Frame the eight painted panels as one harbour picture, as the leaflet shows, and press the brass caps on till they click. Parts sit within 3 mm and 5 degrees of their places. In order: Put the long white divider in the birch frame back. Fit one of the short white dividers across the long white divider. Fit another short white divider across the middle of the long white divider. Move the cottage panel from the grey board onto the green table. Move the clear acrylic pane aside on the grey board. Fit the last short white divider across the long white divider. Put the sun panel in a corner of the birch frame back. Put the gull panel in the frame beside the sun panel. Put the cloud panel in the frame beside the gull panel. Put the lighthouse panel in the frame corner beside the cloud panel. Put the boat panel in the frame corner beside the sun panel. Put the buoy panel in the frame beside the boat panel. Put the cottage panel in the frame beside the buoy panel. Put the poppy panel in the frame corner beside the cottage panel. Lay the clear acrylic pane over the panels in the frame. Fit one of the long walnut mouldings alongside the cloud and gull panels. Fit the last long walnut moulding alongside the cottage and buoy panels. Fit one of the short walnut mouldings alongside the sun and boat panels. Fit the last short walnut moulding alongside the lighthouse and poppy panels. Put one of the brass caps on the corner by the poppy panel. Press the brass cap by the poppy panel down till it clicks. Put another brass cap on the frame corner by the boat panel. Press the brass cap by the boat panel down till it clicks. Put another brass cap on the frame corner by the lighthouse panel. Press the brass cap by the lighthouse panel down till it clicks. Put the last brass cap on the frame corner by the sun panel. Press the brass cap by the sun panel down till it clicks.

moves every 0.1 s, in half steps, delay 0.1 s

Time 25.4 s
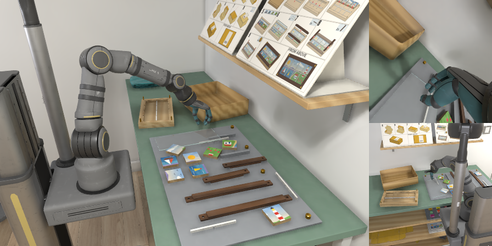C527 R517639514501600500599499516016t513525604i517553606m504554606e429558472

R625498342500496500500
R627498340
R627498340
R627500340500498500500
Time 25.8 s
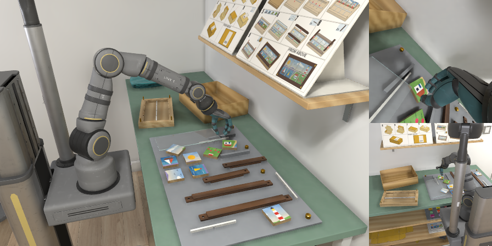C527 R535639491500600500598500518016t513525604i517553606m504554606e441559466

R627500340
R626500338500496500500
R626500338
R625500340
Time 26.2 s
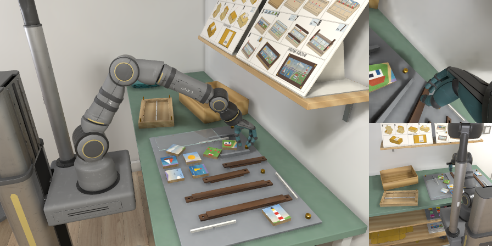C527 R553639468500600499598500519016t513525604i517553606m504554606e455564458

R618502350502498500500
R606508364
R579528395502498498500
R553550430
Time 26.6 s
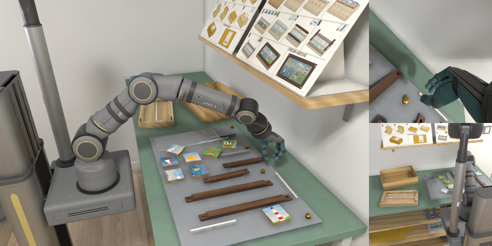C527 R571639445499600500598501520016t513525604i517553606m504554606e470577448

R528558463
R513554482
R505538493
hold
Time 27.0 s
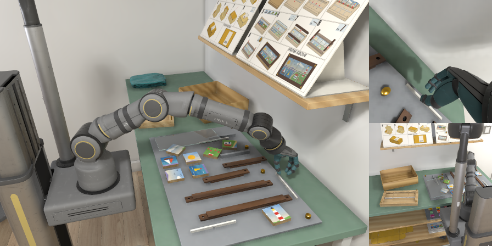C527 R577646436500600500598500521016t513525604i517553606m504554606e477586443

hold
hold
hold
hold
